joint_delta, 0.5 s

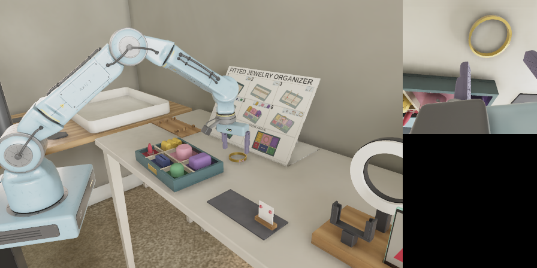R joints -10 47 -3 79 -14 62 -57, 664 88 49, 1 0 -100, 72 -70 1, 72. Torso joints 404. Camera 443 -840 481, 13 92 -37, 99 -16 -5

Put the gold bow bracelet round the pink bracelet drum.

R493549503462505485515500
